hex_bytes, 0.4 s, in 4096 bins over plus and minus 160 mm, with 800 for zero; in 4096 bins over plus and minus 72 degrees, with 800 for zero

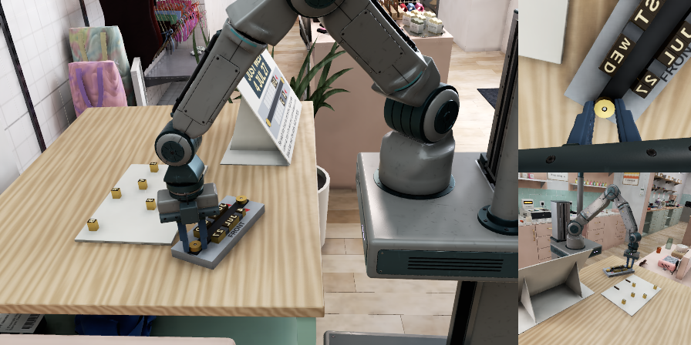R -164 589 768, 0 100 0, 99 0 17, 24. Base. Camera 629, -3 49 87, 100 6 0

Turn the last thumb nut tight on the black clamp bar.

7FF7FB7FF7FF7FE830B0F800800800
